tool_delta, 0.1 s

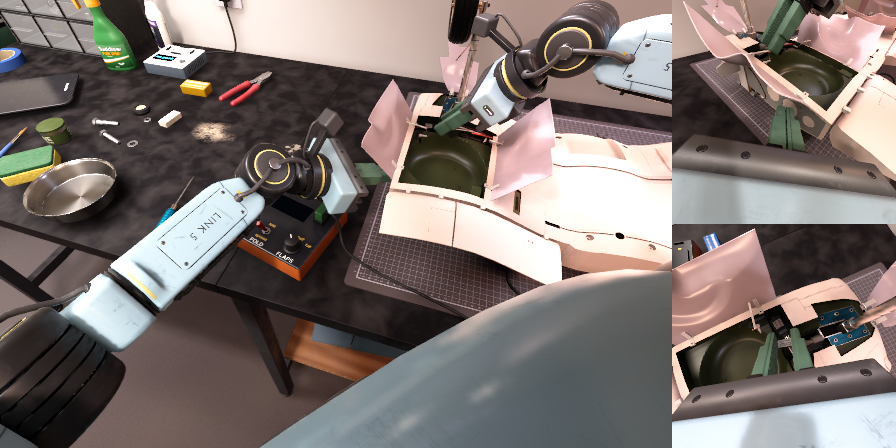R 190 334 501, -45 80 39, 52 -12 84, 20. L 80 376 419, 84 35 41, 38 16 -91, 0. Camera 1324, 0 77 64, 100 0 0

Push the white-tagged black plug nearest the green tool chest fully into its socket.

R501499501500500500494 L500500501500500500505
